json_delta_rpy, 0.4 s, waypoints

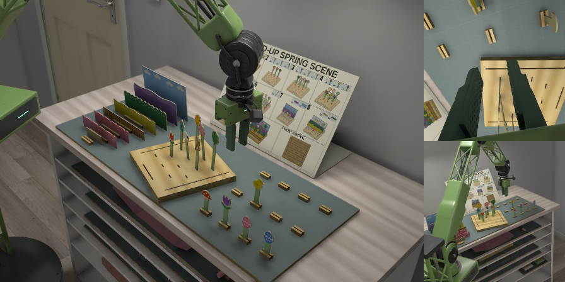R 889 55 157, -1 -1 -100, -51 -86 1, 30. Base. Camera 1149 -917 806, -27 80 -53, 95 32 1

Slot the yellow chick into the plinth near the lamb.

{"arm": {"position": {"x": 61.6, "y": -26.3, "z": -42.1}, "rotation": {"roll": 0.4, "pitch": -0.3, "yaw": 2.9}}, "base": {"forward": 0.0, "left": 0.1, "turn_left": 0.0}}
